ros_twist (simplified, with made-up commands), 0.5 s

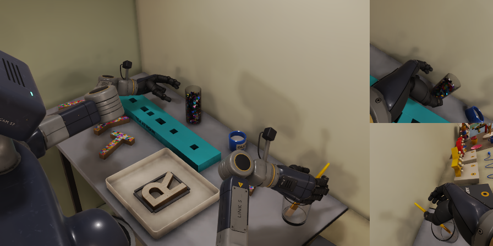R 673 -271 168, 88 5 -47, 4 -100 -4, 32, tips 15 23 124, 21 71 125, 4 70 125, -12 71 122, -28 73 109. L 734 359 117, 48 -79 -37, -86 -52 -1, 84, tips 15 2 124, 24 -96 126, 6 -96 125, -10 -40 66, -21 -39 59. Base. Camera -89 -632 926, 53 60 -59, 73 -68 -2

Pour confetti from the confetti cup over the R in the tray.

right_twist: {linear: {x: -0.052, y: -0.004, z: 0.026}, angular: {x: 0.00, y: 0.00, z: 0.00}}
right_gripper: {position: 0.033}
right_thumb: {thumb_x: 0.000, thumb_y: 0.000, thumb_z: 0.000}
right_index: {index_x: 0.000, index_y: 0.000, index_z: 0.000}
right_middle: {middle_x: 0.000, middle_y: 0.000, middle_z: 0.000}
right_ring: {ring_x: 0.000, ring_y: 0.000, ring_z: 0.000}
right_little: {little_x: 0.000, little_y: 0.000, little_z: 0.000}
left_twist: {linear: {x: 0.000, y: 0.000, z: 0.000}, angular: {x: 0.00, y: 0.00, z: 0.00}}
left_gripper: {position: 0.084}
left_thumb: {thumb_x: 0.000, thumb_y: 0.000, thumb_z: 0.000}
left_index: {index_x: 0.000, index_y: 0.000, index_z: 0.000}
left_middle: {middle_x: 0.000, middle_y: 0.000, middle_z: 0.000}
left_ring: {ring_x: 0.000, ring_y: 0.000, ring_z: 0.000}
left_little: {little_x: 0.000, little_y: 0.000, little_z: 0.000}
cmd_vel: {linear: {x: 0.000, y: 0.000}, angular: {z: 0.000}}
